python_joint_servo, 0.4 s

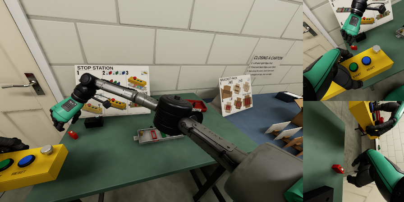R joints 91 -3 -76 46 114 -70 -104, 567 173 960, 34 36 -87, -72 69 0, 18, tips 15 24 125, 16 70 126, 6 43 75, -10 40 67, -21 39 60. L joints 101 100 -81 141 92 -58 39, 383 233 1012, -6 -30 -95, -99 16 1, 68, tips 15 -5 125, 21 -88 125, 4 -88 126, -13 -87 122, -28 -90 108. Torso joints 226. Base. Camera 153 -33 1298, 78 -33 -53, -36 -93 5
right.servo_j([1.597, -0.044, -1.324, 0.808, 1.991, -1.229, -1.824])
right.gripper.move(0.018)
right.move_thumb(0.015, 0.024, 0.125)
right.move_index(0.016, 0.070, 0.126)
right.move_middle(0.006, 0.043, 0.075)
right.move_ring(-0.010, 0.040, 0.067)
right.move_little(-0.021, 0.039, 0.060)
left.servo_j([1.763, 1.751, -1.415, 2.456, 1.601, -1.011, 0.685])
left.gripper.move(0.068)
left.move_thumb(0.015, -0.005, 0.125)
left.move_index(0.021, -0.088, 0.125)
left.move_middle(0.004, -0.088, 0.126)
left.move_ring(-0.013, -0.087, 0.122)
left.move_little(-0.028, -0.090, 0.108)
torso.move(0.226)
base.move(0.000, 0.000, 0.000)

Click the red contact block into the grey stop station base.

right.servo_j([1.588, -0.035, -1.327, 0.819, 1.986, -1.217, -1.821])
right.move_index(0.015, 0.069, 0.126)
right.move_middle(0.006, 0.043, 0.074)
left.servo_j([1.763, 1.750, -1.415, 2.456, 1.600, -1.011, 0.686])
left.gripper.move(0.053)
left.move_thumb(0.015, -0.036, 0.121)
left.move_index(0.020, -0.069, 0.124)
left.move_middle(0.004, -0.081, 0.125)
left.move_ring(-0.013, -0.083, 0.122)
left.move_little(-0.028, -0.089, 0.109)
